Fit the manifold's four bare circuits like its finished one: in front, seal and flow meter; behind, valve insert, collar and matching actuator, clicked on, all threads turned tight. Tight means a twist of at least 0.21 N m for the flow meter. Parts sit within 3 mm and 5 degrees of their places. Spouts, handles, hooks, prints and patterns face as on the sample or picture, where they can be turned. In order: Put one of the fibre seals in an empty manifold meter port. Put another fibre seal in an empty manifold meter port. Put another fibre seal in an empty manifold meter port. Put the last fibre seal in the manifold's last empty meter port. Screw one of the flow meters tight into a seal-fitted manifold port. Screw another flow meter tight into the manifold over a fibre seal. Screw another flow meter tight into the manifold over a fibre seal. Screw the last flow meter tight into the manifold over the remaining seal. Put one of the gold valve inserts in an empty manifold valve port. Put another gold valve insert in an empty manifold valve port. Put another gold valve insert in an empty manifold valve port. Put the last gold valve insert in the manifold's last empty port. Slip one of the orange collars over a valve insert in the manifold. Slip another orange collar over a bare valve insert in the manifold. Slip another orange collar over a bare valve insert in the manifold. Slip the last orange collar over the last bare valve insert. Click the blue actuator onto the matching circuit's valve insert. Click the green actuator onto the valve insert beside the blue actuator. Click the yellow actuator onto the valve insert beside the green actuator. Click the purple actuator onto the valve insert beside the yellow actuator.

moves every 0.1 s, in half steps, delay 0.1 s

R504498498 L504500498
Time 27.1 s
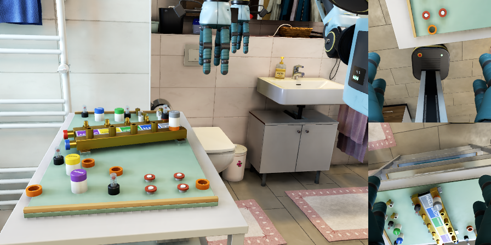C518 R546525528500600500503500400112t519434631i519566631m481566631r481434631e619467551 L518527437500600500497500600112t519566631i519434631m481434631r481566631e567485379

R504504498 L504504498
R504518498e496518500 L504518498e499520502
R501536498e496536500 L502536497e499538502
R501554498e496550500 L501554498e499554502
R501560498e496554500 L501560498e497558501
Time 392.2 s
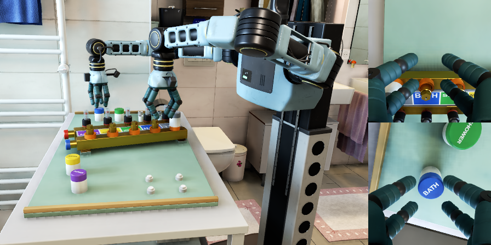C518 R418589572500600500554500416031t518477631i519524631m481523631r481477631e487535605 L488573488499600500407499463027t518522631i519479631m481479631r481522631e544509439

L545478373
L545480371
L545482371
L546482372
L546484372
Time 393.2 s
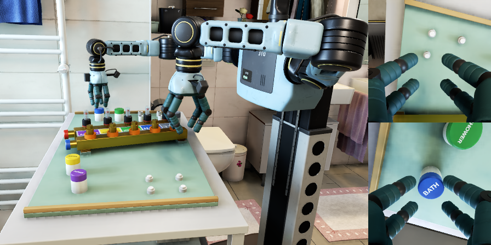C518 R418589572500600500554500416031t518477631i519524631m481523631r481477631e487535605 L505565435499600501407499463027t518522631i519479631m481479631r481522631e578513412

L530494418
L523496439
L514496464
L508498484
hold
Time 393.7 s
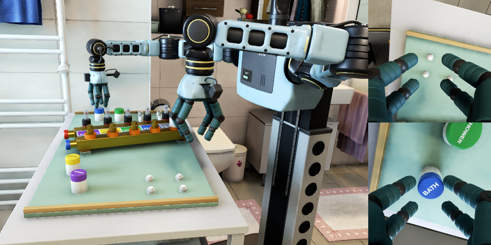C518 R418589572500600500554500416031t518477631i519524631m481523631r481477631e487535605 L510564421499600500407499463027t518522631i519479631m481479631r481522631e586515410

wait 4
L501498503
hold
hold
hold
R503510499500506500500 L503500502
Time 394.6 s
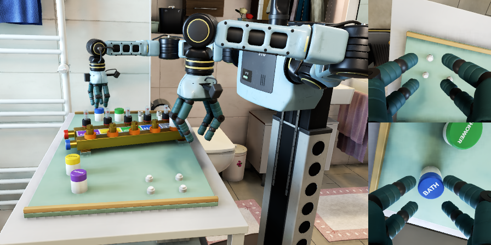C518 R418589572500600500554500416031t518477631i519524631m481523631r481477631e487535605 L510564421500600500407500463027t518522631i519479631m481479631r481522631e586515410

R502520497500512500500
R502530497500512500500
R502534497
R503530499500504500500
R504526500
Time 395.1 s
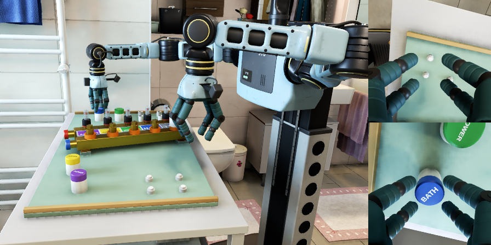C518 R417594571500600500549500413031t518477631i519524631m481523631r481477631e487537604 L510564421500600500407500463027t518522631i519479631m481479631r481522631e586516410

R503516502
hold
hold
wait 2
Rt500506500i500495500m500495500r500505500
hold
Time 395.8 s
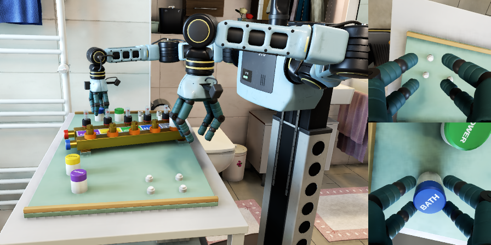C518 R418597571500600500548500412031t518477631i519524631m481523631r481477631e487538604 L510564421500600500407500463027t518522631i519479631m481479631r481522631e586516410

Rt500506500i500495500m500495500r500505500
Rt500506500i500495500m500495500r500505500
Rt500501500i500495500m500499500r500505500
Ri500499500r500502500
Rt500509497i500488496m500487496r500511496
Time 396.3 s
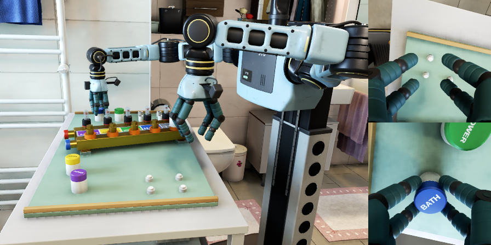C518 R418597571500600500548500412019t518483632i519518632m481519631r481482631e487538604 L510564421500600500407500463027t518522631i519479631m481479631r481522631e586516410

R503496499t500518492i500477489m500475489r500522489
R503484499500496500500t500523489i500469483m500468483r500530483
R507466497500488500500
R516442489500472500500t499519491r500528485
R529422475499456502500t499518491
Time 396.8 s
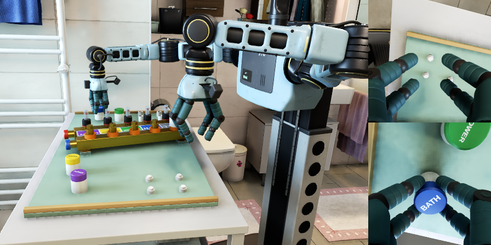C518 R418595571500600500550500413011t519487630i519515630m481516630r481486630e487537604 L510564421500600500407500463027t518522631i519479631m481479631r481522631e586516410

R545414459500436500500
R560414447500418500500
R564428443500406500500
R564442443500402500500
R560456447501400498500
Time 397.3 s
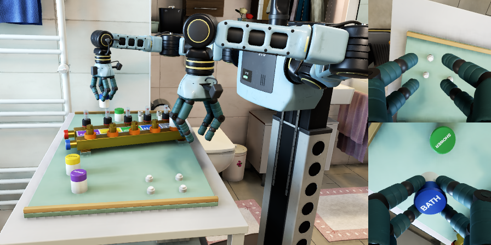C518 R426579563499600500584501445011t520488630i519515630m481516630r481486630e488532608 L510564421500600500407500463027t518522631i519479631m481479631r481522631e586516410

R555466451501400498500
R550472455501398498500
R548476459498400499500e499486495
R547478460498400499500 L502498501
R544480461498402499500
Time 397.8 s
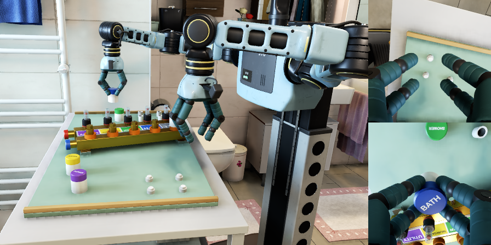C518 R437572552499600500599500515011t520488630i519515630m481516630r481486630e489529608 L510564421500600500407500463027t518522631i519479631m481479631r481522631e586516410

R543482463501402498500
R543484463500402500500
R543486463500402500500
R543486463500402500500
R543486463500402500500
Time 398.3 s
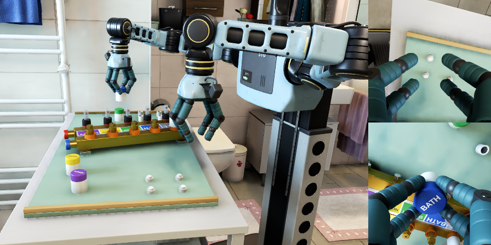C518 R446568544500600500565500576011t520488630i519515630m481516630r481486630e488528607 L510564421500600500407500463027t518522631i519479631m481479631r481522631e586516410

R543488463500402500500
R544490461500402500500
R545490459501404498500
R549490457501404498500
R551492454498404499500
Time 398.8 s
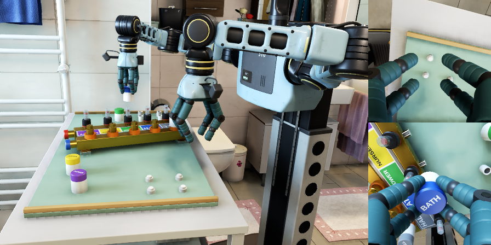C518 R455566536499600501499499600011t520488630i519515630m481516630r481486630e487527603 L510564421500600500407500463027t518522631i519479631m481479631r481522631e586516410

R559494449498404499500
R563496445498404499500
R573500436500406500500
R578508428500408500500e492494447
R578518428500422500500e493500442
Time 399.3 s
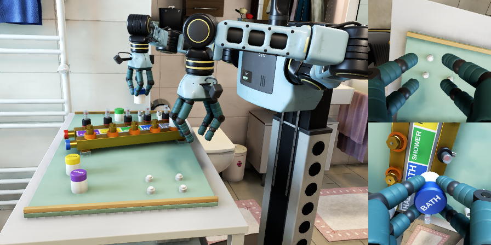C518 R467565525500600500435500576011t520488630i519515630m481516630r481486630e486527597 L510564421500600500407500463027t518522631i519479631m481479631r481522631e586516410

R571528435498436499500
R553536455498456499500
R532538475498470499500
R515528490
hold
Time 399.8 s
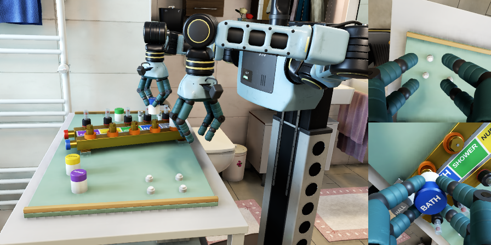C518 R479571512499600500409499541011t520488630i519515630m481516630r481486630e485529587 L510564421499600500407500463027t518522631i519479631m481479631r481522631e586515410

R503504502
hold
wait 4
R500500504
hold
hold
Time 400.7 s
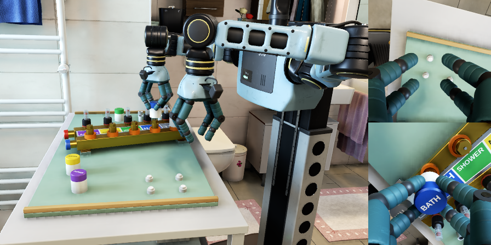C518 R480573512500600500408500539011t520488630i519515630m481516630r481486630e484530587 L510564421499600500407500463027t518522631i519479631m481479631r481522631e586515410

hold
R502506504500494500500
R502516504500488500500
R502524504
R501528503
R501530503
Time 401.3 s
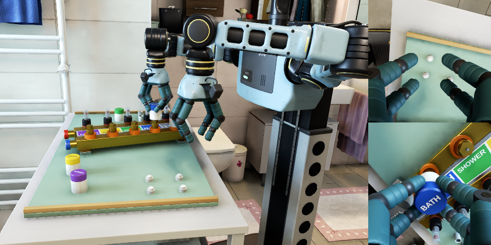C518 R480575512500600500406500534011t520488630i519515630m481516630r481486630e484531588 L510564421499600500407500463027t518522631i519479631m481479631r481522631e586515410

R501528503
R502526504
R502524504
R503524502
R502522501
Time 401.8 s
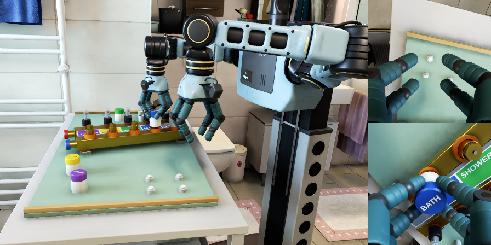C518 R480581512500600500406500534011t520488630i519515630m481516630r481486630e485534588 L510564421500600500407500463027t518522631i519479631m481479631r481522631e586515410

R501520503
R501524503
R501526503
R500528504
hold
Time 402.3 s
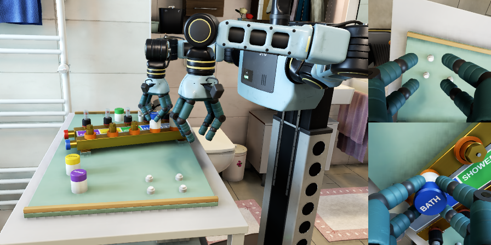C518 R480583512499600500406499534010t520488629i519514630m481515630r481486630e485534588 L511564421499600500407499463027t518522631i519479631m481479631r481522631e586515410

hold
R500514504
R500502504
R501498503
R501494503
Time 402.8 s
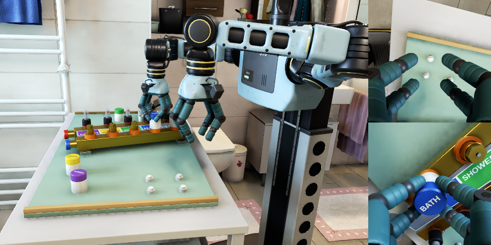C518 R480583512499600500406500534010t520488629i519514630m481515630r481486630e485535588 L511564421499600500407499463027t518522631i519479631m481479631r481522631e586516410

hold
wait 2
Rt499509496i500485494m500485494r500515494
Rt500500499i500499500m500499500r500500499
Rt500498500i500502500m500502500r500498500
R502494504t500496500i500504500m500504500r500496500
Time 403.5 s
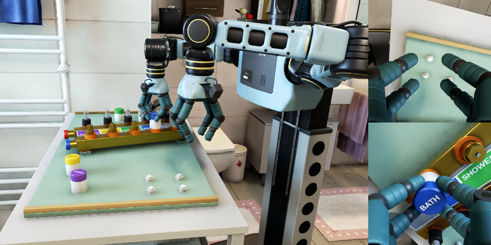C518 R480583512500600500406500534012t520486630i519515630m481516630r481485630e485534588 L510564421500600500407500463027t518522631i519479631m481479631r481522631e586515410

R502484504i500504500m500504500r500497500
R501470505
R494456515t500499500m500501500
R484448527
R465452554
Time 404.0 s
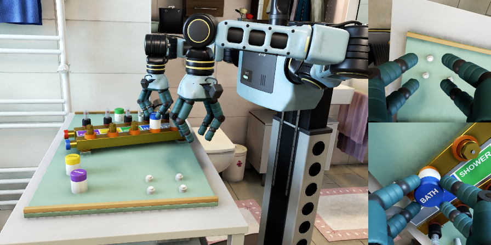C518 R480579512500600500406500534022t520482630i519520630m481520630r481480630e484533589 L510564421499600500407500463027t518522631i519479631m481479631r481522631e586515410

R449462577t499498500i500501500r500499500
R437478598t499497500i500502500m500501500r500498500
R430488605500502500500t499496501m500502501r500498501
R428500609i500502501r500498501
R429508611502502501500
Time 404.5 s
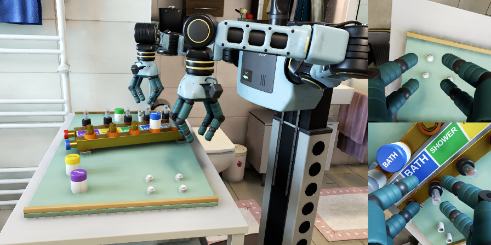C518 R469571528500600499406500534026t519479630i519521630m481521631r481479630e486530601 L510564421499600500407500463027t518522631i519479631m481479631r481522631e586515410

R429514611502504501500m500501500
R430518610
R429524607
R429528607502502501500
R430536605
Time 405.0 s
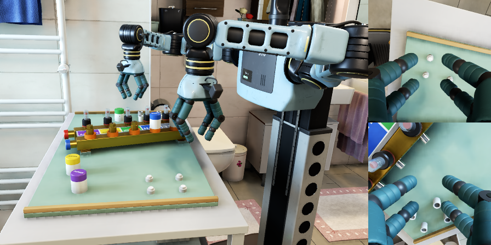C518 R454574550500600500407500536029t519478631i519522631m481523631r481478631e492532616 L510564421499600500407500463027t518522631i519479631m481479631r481522631e586515410

R435542601502502501500
R442548589
R451550573e510508515
R468548550e505506508
R482542531
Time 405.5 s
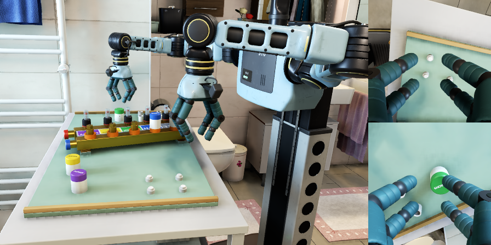C518 R440583570501600500407501537029t519478631i519522631m481523631r481478631e496535623 L510564421499600500407500463027t518522631i519479631m481479631r481522631e586515410

R492528516
hold
hold
hold
hold
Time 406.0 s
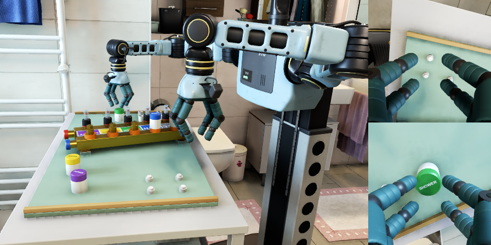C518 R438589574500600500407500537029t519478631i519522631m481523631r481478631e496535624 L510564421500600500407500463027t518522631i519479631m481479631r481522631e586516410

hold
R503498499
R504498498
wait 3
R502502497500484500500t500499500i500501500m500501500r500499500
R501506494500468500500
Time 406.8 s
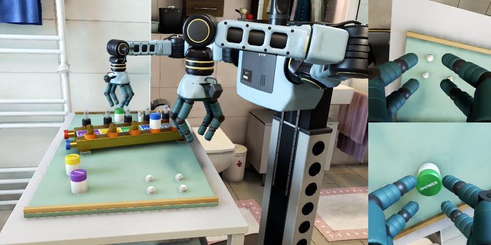C518 R438589574500600500407500537029t519478631i519522631m481523631r481478631e496535624 L510564421500600500407500463027t518522631i519479631m481479631r481522631e586516410

R501516494500458500500
R503524495500458500500r500499500
R502530497500470500500
R503530499
R502528501
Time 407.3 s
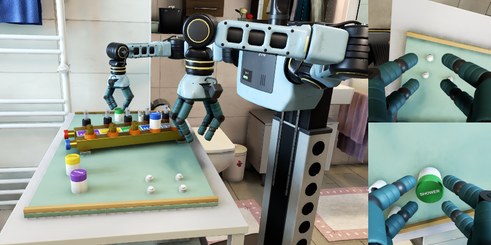C518 R438593573500600501401500513030t519477631i519523631m481523631r481477631e496537623 L510564421500600500407500463027t518522631i519479631m481479631r481522631e586516410

R502522501
R502514501
hold
hold
hold
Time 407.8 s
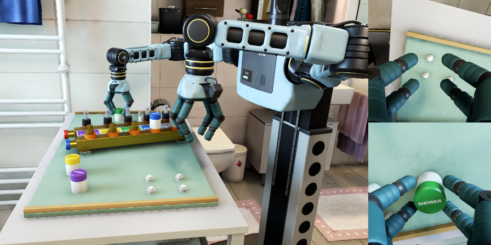C518 R438597573500600501401500511030t519477631i519523631m481523631r481476631e496538623 L510564421500600500407500463027t518522631i519479631m481479631r481522631e586516410

Rt500505500i500494500m500495500r500506500
hold
Ri500494500m500495500
Rt500505500i500494500m500495500r500506500
Rt500505500i500494500m500495500r500506500
Ri500499500m500497500r500501500
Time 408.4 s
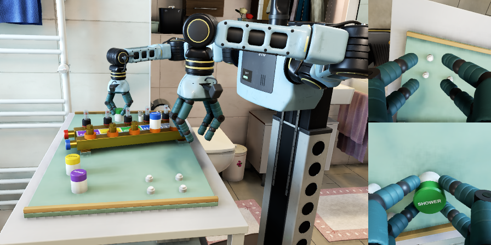C518 R438597573500600501401500511019t519482631i519518632m481519631r481482631e496538623 L510564421500600500407500463027t518522631i519479631m481479631r481522631e586516410

Rt500506497i500487495m500488495r500512495
R503498499t500513494i500476488m500477489r500524489
R503486499t499519490i500467481m500468482r500532482
R503468495500498500500i500469482
R506442485i500470483m500471484
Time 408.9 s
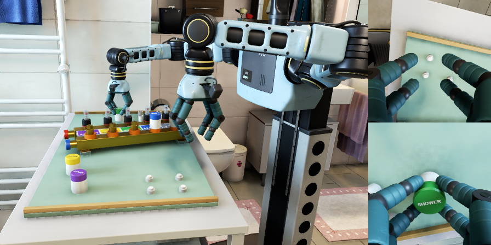C518 R438597573500600501401500511013t519486630i519514631m481515630r481484631e496538623 L510564421500600500407500463027t518522631i519479631m481479631r481522631e586516410

R513420470498496499500
R522408448500492500500
R531406428500490500500t499517492
R537412410500488500500
R542422399500486500500
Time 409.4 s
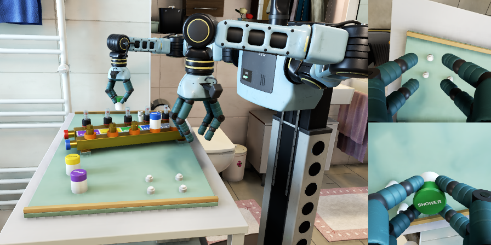C518 R441582565500600500400500507012t519486630i519514631m481515630r481485631e494534620 L510564421500600500407500463027t518522631i519479631m481479631r481522631e586515410

R544432391500482500500
R546442388500480500500e471472427
R546452383498478499500
R547460382498480499500
R548468380498480499500
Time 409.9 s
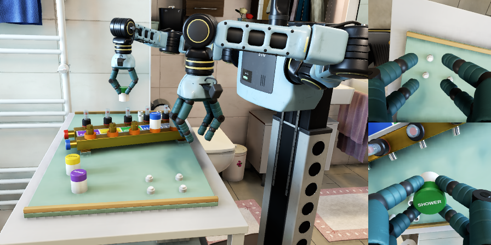C518 R449568543500600500400500494012t519486630i519514631m481515630r481485631e488529607 L510564421500600500407500463027t518522631i519479631m481479631r481522631e586516410

R550478378500482500500
R550490378500484500500
R550504381499488502500
R544524396497490501500
R536540417
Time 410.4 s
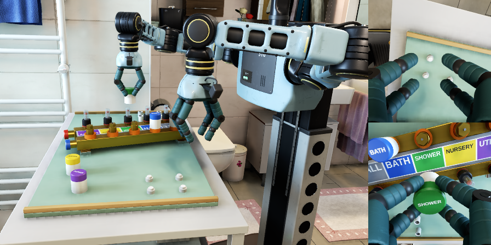C518 R459564517500600501402500482012t519486630i519514631m481515630r481485631e485526586 L510564421500600500407500463027t518522631i519479631m481479631r481522631e586516410

R523548446
R512546472498498499500
R505532491
hold
hold
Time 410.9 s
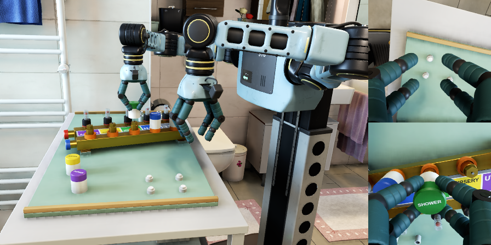C518 R463572505501600500402501479012t519486630i519514631m481515630r481485631e485529577 L510564421500600500407500463027t518522631i519479631m481479631r481522631e586516410

R502500504499500502500
hold
hold
hold
R500506504500502500500
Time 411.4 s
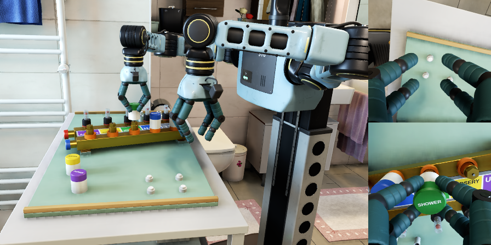C518 R463573505500600500402500479012t519486630i519514631m481515630r481485631e485529578 L510564421499600500407500463027t518522631i519479631m481479631r481522631e586516410

R501516505500504500500
R501524505
R501528505
R500530504500502500500
R501530503
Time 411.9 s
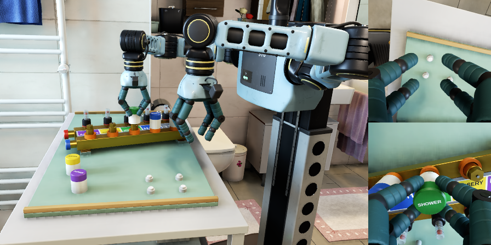C518 R463577505500600500402500480012t519486630i519514631m481515630r481485631e485531578 L510564421500600500407500463027t518522631i519479631m481479631r481522631e586516410

R501528503
R501526503
R501522503
R501520503
R502520504
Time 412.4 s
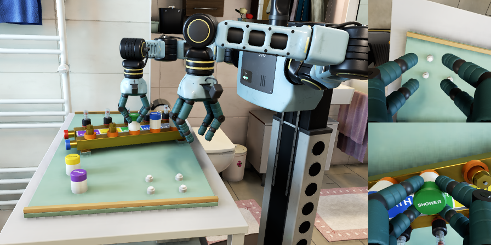C518 R463582505500600500402500481012t519486630i519514631m481515630r481485631e485534579 L510564421499600500407499463027t518522631i519479631m481479631r481522631e586516410

R501526503
R501528503t499516493
R501528503t499517492
hold
hold
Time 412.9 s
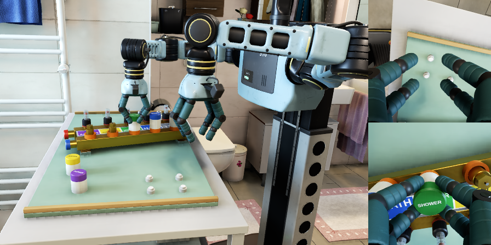C518 R463583505499600500402499481012t519486629i519514630m481515630r481485630e485534578 L511564421499600500407499463027t518522631i519479631m481479631r481522631e586516410

R498514503
R498502503
R501498503
R501494503
hold
hold
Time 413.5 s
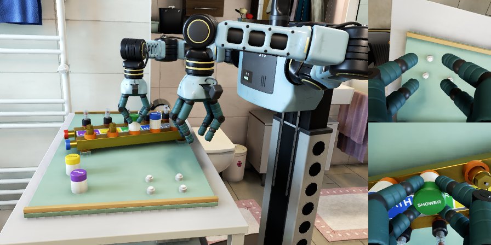C518 R463583505500600500402500481012t519486629i519514630m481515630r481485630e485534578 L510564421500600500407500463027t518522631i519479631m481479631r481522631e586516410

hold
Rt500509497i500484494m500485494r500516494
Rt500500499i500499500m500499500r500499500
Rt500498500i500502500m500502500r500498500
R501494503t500496500i500504500m500504500r500496500
R501482503
R501470505
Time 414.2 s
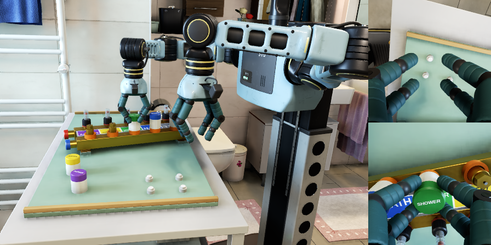C518 R463582505500600500402500481018t520483630i519517631m481517630r481481631e485534579 L510564421500600500407500463027t518522631i519479631m481479631r481522631e586516410

R500458516r500499499
R497454533
R490454564500502500500i500502500
R484456593t499498500i500503499m500502500r500499500
R481462617500504500500t499497501i500503500r500498501
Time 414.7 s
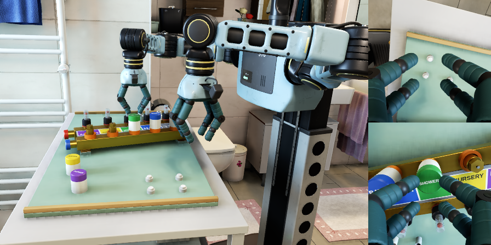C518 R462574510500600500402500481022t520481630i519519631m481519630r481480630e484530583 L510564421499600500407500463027t518522631i519479631m481479631r481522631e586516410

R479468629500506500500m500503501
R478472634501508498500
R478474634501510498500
R478476634503510499500t500499500i500501500
R478478634503508499500
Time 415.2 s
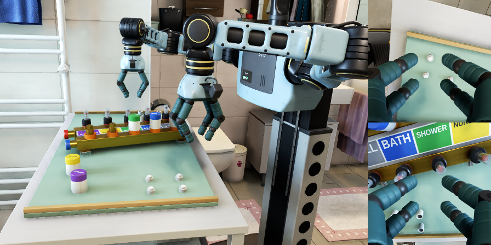C518 R458568535500600499401500485027t519478631i519522631m481522631r481478631e487529604 L510564421499600500407500463027t518522631i519479631m481479631r481522631e586516410

R482482624e536496580
R483486611501504498500e536492568
R487490588e529492550
R492492565e520500533
R495494539e512502519
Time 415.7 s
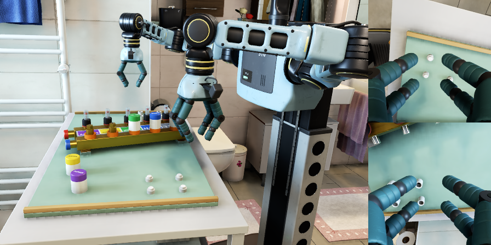C518 R454564559500600499401500490029t519477631i519523631m481522631r481478631e495528621 L510564421499600500407500463027t518522631i519479631m481479631r481522631e586516410

hold
hold
hold
hold
B500501497
B500502488
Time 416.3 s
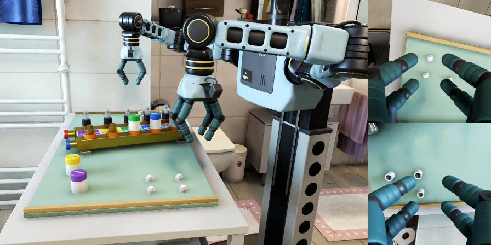C518 R453563564500600500401500490029t519477631i519523631m481522631r481478631e497528624 L510564421500600500407500463027t518522631i519479631m481479631r481522631e586516410

B500505475
B499508463
B499510452
B499511442
B499513434
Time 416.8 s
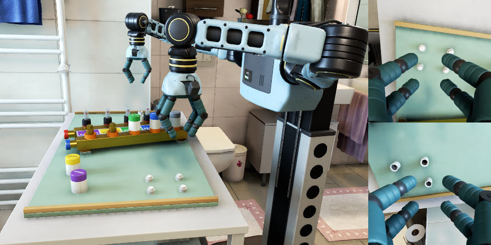C518 R458563576500600500400500501029t519477631i519523631m481522631r481478631e508528631 L500564428500600500404500473027t518522631i519479631m481479631r481522631e574516408

B499514429
B500515425
B500515424
B499514426
B499513430
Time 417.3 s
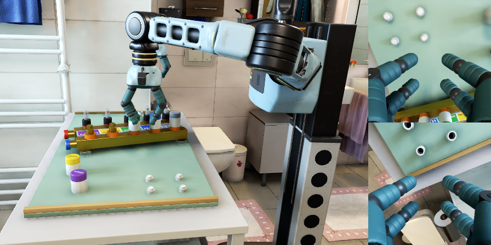C518 R476563603500600500404500528029t519477631i519523631m481522631r481478631e539528642 L476564449500600500400500500027t518522631i519479631m481479631r481522631e542516410

B499513436
B499512444
B500509454
B500507465
B500504477
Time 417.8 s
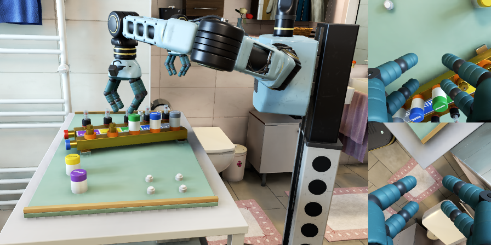C518 R497563622500600500413500549029t519477631i519523631m481522631r481478631e567528646 L462564472500600500403500523027t518522631i519479631m481479631r481522631e517516419

hold
hold
hold
hold
L492506490t500502500i500498500m500498500r500502500
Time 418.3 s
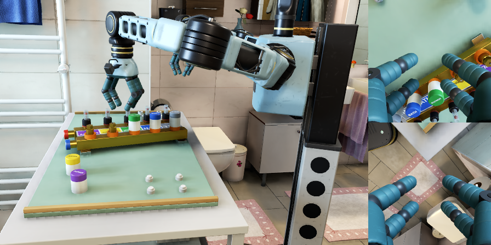C518 R501563625500600500415500552029t519477631i519523631m481522631r481478631e572528646 L460564476500600500404500527027t518522631i519479631m481479631r481522631e513516421

L481514482
L461528467
L443540454
L427550443
L418558435500502500500
